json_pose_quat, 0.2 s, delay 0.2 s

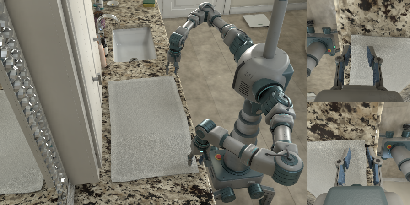R 387 -330 51, 9 0 -100, -100 3 -9, 40. L 394 325 60, 10 -1 -99, 99 3 10, 40. Base. Camera 677 1102 1210, -9 -71 -70, -99 13 0
{"right": {"position": [0.387, -0.330, 0.051], "rotation": [0.034, -0.696, 0.717, -0.032], "gripper": 0.040}, "left": {"position": [0.394, 0.325, 0.060], "rotation": [0.041, 0.694, 0.718, 0.030], "gripper": 0.040}, "base": [0.000, 0.000, 0.000]}

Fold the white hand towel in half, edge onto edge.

{"right": {"position": [0.380, -0.330, 0.049], "rotation": [0.025, -0.706, 0.707, -0.025]}, "left": {"position": [0.386, 0.325, 0.057], "rotation": [0.033, 0.705, 0.708, 0.025]}}
